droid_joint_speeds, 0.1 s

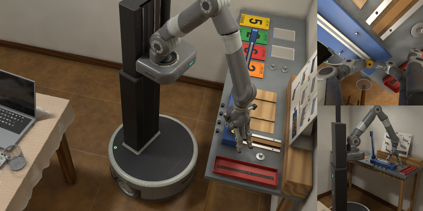R joints -1 31 -10 117 0 37 1, 530 -62 71, 0 0 -100, 89 -45 0, 16, tips 0 -21 157, 30 102 174, 0 18 160, -30 98 175. Torso joints 783. Base. Camera 921 -1196 1495, -40 54 -74, 79 61 2

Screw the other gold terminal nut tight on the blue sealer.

[-0.17, 0.02, -0.22, -0.01, 0.23, 0.06, 0.69, 1.00, 0.000, 0.000, 0.000, 0.000, 0.000, 0.000, 0.000, 0.000, 0.000, 0.000, 0.000, 0.000, 0.001, 0.000, 0.000, 0.00]
